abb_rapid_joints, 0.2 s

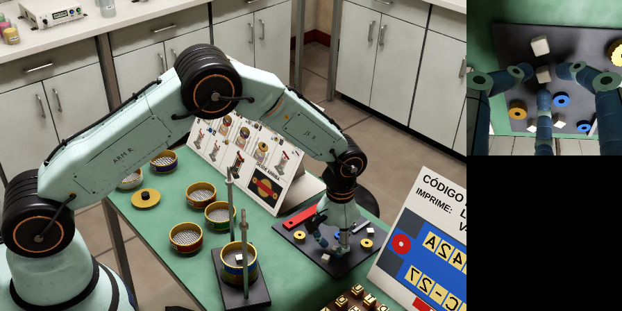R joints 21 49 83 2 44 -85, 545 -214 35, 0 -1 -100, 45 89 0, 30, tips 0 -23 147, 20 11 147, -20 11 147. Torso joints 321. Base. Camera -131 -763 922, 47 65 -59, 79 -61 -4
MoveAbsJ [21.0,48.8,83.0,1.6,44.1,-85.2], vmax, fine, tool0;
g_MoveTo 29.6;
Set_thumb [0.0,-22.8,146.7];
Set_index [19.7,11.4,146.7];
Set_middle [-19.9,11.1,146.8];
Set_torso [321.2];
Set_base [0.0,0.0,0.0];

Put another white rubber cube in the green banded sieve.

MoveAbsJ [21.0,49.1,83.0,1.7,43.7,-85.2], vmax, fine, tool0;
g_MoveTo 30.1;
Set_thumb [0.0,-23.1,146.1];
Set_middle [-20.0,11.6,146.8];
Set_base [-0.1,0.1,0.0];
